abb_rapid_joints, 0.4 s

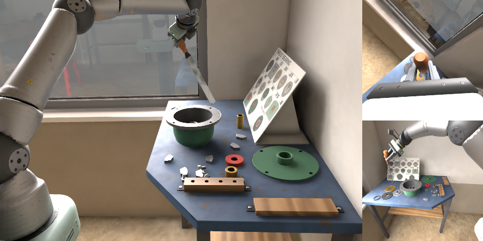R joints 14 46 -47 61 81 72 62, 711 -320 350, 72 24 -65, 62 -65 45, 27. Torso joints 519. Camera -461 -428 553, 91 9 -41, 8 -100 -5
MoveAbsJ [13.6,46.0,-46.7,60.6,80.9,72.4,62.0], vmax, fine, tool0;
g_MoveTo 27.2;
Set_torso [519.1];

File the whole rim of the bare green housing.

MoveAbsJ [1.9,47.8,-60.5,60.0,63.8,70.5,70.4], vmax, fine, tool0;
g_MoveTo 0.0;
